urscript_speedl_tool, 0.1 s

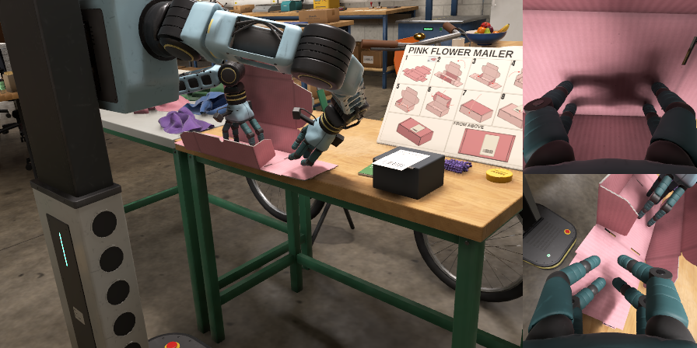R 69 416 1248, -51 68 53, 30 -43 85, 22, tips 18 -20 131, 19 18 131, -19 11 131, -19 -14 131. L -83 446 1465, 8 99 6, -70 1 72, 105, tips 18 64 130, 19 -57 131, -19 -58 132, -19 59 132. Base. Camera 1282, -3 35 94, 100 7 0

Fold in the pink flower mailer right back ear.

speedl(in_tool([-0.143, 0.070, -0.007, -0.13, -0.02, -1.59]), a=5) # right
rq_move(203) # right
set_thumb([0.000, 0.000, 0.000]) # right
set_index([0.000, 0.000, 0.000]) # right
set_middle([0.000, -0.016, 0.001]) # right
set_ring([0.000, 0.016, 0.002]) # right
speedl(in_tool([0.000, 0.000, 0.000, 0.00, 0.00, 0.00]), a=5) # left
rq_move(22) # left
set_thumb([0.000, 0.000, 0.000]) # left
set_index([0.000, 0.000, 0.000]) # left
set_middle([0.000, 0.000, 0.000]) # left
set_ring([0.000, 0.000, 0.000]) # left
set_base([0.000, 0.000, 0.00])
